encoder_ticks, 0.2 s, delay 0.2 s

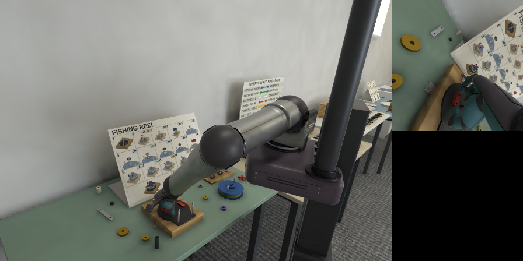R joints -72 92 -43 102 43 8 39, 446 85 44, -14 -32 -94, 91 -41 0, 19, tips 17 23 107, 17 69 107, 7 44 64, -10 43 57, -22 42 52. Torso joints 940. Base. Camera 17 857 732, 36 -86 -35, -91 -41 6
1234,3094,1562,3209,2533,2140,2496,19,17,23,107,17,69,107,7,44,64,-10,43,57,-22,42,52,940,0,0,2048

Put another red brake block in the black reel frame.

1233,3110,1567,3198,2539,2136,2505,4,16,28,105,18,63,105,7,45,63,-10,43,57,-22,42,51,940,0,0,2048
